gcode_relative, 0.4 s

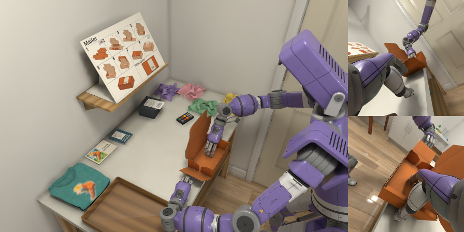R 491 -56 801, 1 -7 -100, -2 100 -7, 96, tips 16 -8 123, 21 106 124, 4 106 125, -13 107 122. L 472 279 828, 14 -62 -78, -17 76 -63, 53, tips 15 -13 124, 21 -80 125, 4 -81 125, -12 -81 122. Base. Camera 143 932 1875, 41 -65 -64, -85 -53 1

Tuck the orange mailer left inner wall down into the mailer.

T2 G91 G1 X1.6 Y-44.5 Z10.3 A2.4 B0.5 C-2.1 S52.4
